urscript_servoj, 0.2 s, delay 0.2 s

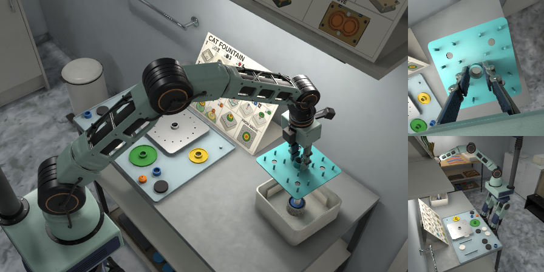R joints 28 43 5 71 -1 56 -14, 625 -259 241, 16 -3 -99, -17 -99 0, 31. Torso joints 416. Base. Camera -137 -694 1205, 46 52 -72, 74 -67 -1
servoj([0.4802, 0.7537, 0.0875, 1.2440, -0.0206, 0.9846, -0.2437])
rq_move(198)
set_torso([0.416])
set_base([0.000, 0.000, 0.0000])

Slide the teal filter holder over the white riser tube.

servoj([0.5092, 0.8018, 0.0824, 1.2167, -0.0187, 0.9550, -0.2720])
rq_move(217)
